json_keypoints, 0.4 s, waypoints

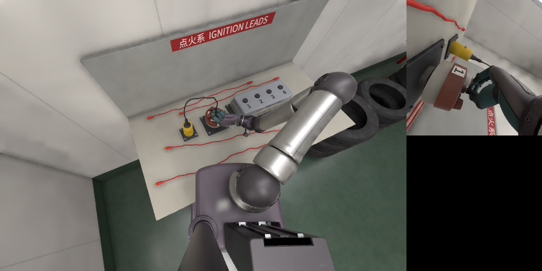R 480 73 129, 81 56 -15, -55 83 12, 8, tips 12 35 123, 24 56 124, 6 59 125, -10 42 57, -22 42 51. Base. Camera 2 151 838, 43 -1 -90, -2 -100 0
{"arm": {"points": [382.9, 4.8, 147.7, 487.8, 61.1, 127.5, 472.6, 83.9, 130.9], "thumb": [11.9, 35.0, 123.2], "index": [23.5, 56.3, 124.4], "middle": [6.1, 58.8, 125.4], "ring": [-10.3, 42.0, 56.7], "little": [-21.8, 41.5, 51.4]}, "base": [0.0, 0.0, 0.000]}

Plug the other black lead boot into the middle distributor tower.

{"arm": {"points": [384.6, 1.8, 131.4, 486.2, 62.7, 110.0, 475.6, 78.9, 115.1], "thumb": [24.5, 86.5, 86.5], "index": [17.7, 29.7, 109.7], "middle": [3.8, 28.6, 105.2], "ring": [-10.2, 42.6, 56.2], "little": [-21.2, 40.6, 51.8]}, "base": [-0.1, 0.0, 0.000]}
